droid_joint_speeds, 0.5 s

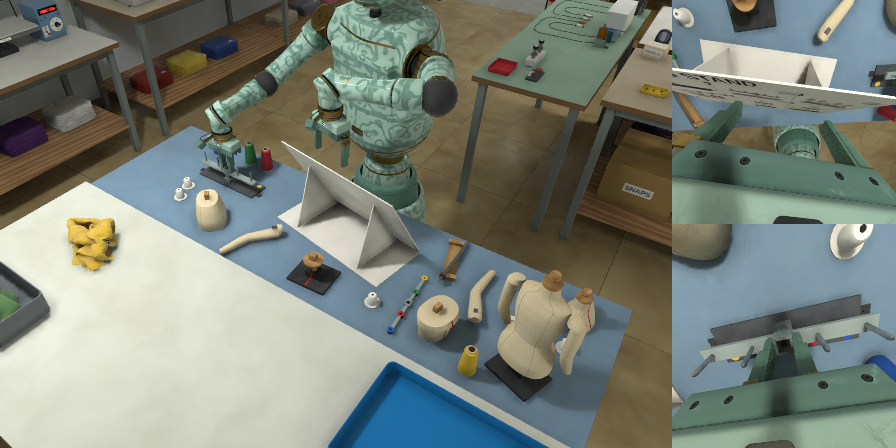R joints 51 25 -41 79 84 -122 -125, 554 -230 63, 1 0 -100, 28 -96 0, 25. L joints 123 48 -108 121 132 -98 100, 426 194 289, 0 0 -100, 0 -100 0, 110. Torso joints 267. Base. Camera 1212 1195 1135, -47 -59 -66, -78 63 0

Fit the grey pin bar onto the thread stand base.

[-0.03, -0.03, -0.01, -0.09, -0.12, 0.14, -0.11, 1.00, 0.00, 0.00, 0.00, 0.00, 0.00, 0.00, 0.00, 0.00, 0.000, 0.000, 0.000, 0.000]
